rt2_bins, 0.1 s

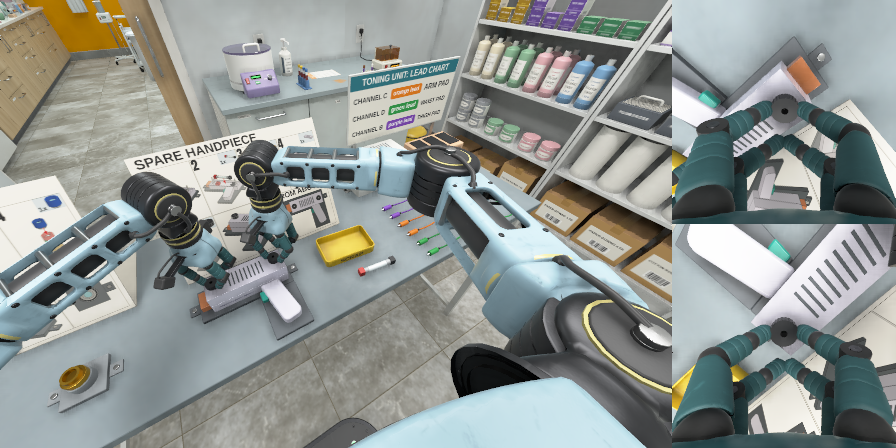R 507 -97 77, -5 5 -100, 71 70 0, 20, tips 19 -18 131, 19 18 131, -19 7 127, -19 -5 127. L 506 41 78, 4 -4 -100, 64 77 0, 19, tips 18 18 131, 19 -17 131, -19 -6 127, -19 6 127. Base. Camera 125 -39 536, 61 -34 -72, -49 -87 0

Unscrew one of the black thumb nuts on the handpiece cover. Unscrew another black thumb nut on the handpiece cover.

0 127 127 128 129 128 113 201 128 127 128 128 130 129 128 129 128 128 126 128 127 127 128 127 127 113 203 128 130 128 128 127 128 128 126 128 128 129 128 128 128 128
